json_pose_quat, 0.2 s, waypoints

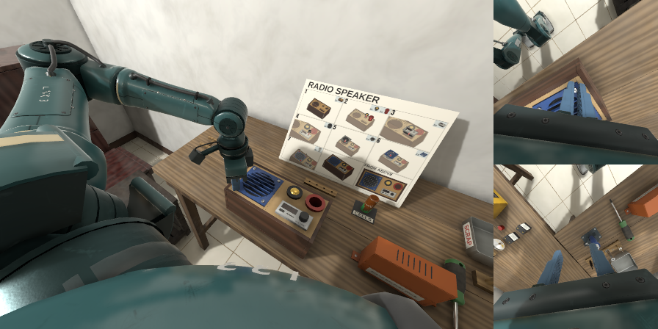R 335 -435 1064, 1 0 -100, 36 93 1, 49. L 338 273 914, 0 0 -100, 69 72 0, 8. Base. Head 37 45. Camera 94 49 1321, 56 43 -71, 61 -80 0
{"right": {"position": [0.335, -0.435, 1.064], "rotation": [0.003, 0.185, 0.983, 0.003], "gripper": 0.049}, "left": {"position": [0.338, 0.273, 0.914], "rotation": [0.002, 0.372, 0.928, 0.000], "gripper": 0.008}, "base": [0.000, 0.000, 0.000], "head": [0.651, 0.786]}

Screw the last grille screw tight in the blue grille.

{"right": {"position": [0.334, -0.435, 1.063], "rotation": [0.002, 0.182, 0.983, 0.001]}, "left": {"position": [0.340, 0.275, 0.914], "rotation": [0.002, 0.603, 0.798, -0.001], "gripper": 0.000}, "head": [0.637, 0.786]}
